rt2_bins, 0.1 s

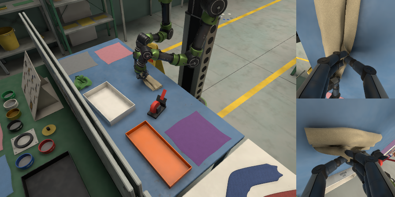R 435 -68 57, 29 55 -78, -43 80 41, 0, tips 0 -4 141, 12 6 144, -12 6 144. L 459 -3 40, -25 -17 -95, 97 -4 -25, 0, tips 0 5 146, 12 -5 148, -12 -4 147. Base. Camera 1062 915 944, -40 -57 -72, -80 60 -3

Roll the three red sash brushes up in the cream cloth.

0 128 128 128 128 128 128 255 128 128 128 128 128 128 128 128 128 127 128 131 127 123 129 254 128 128 128 128 128 128 128 128 128 128 128 128
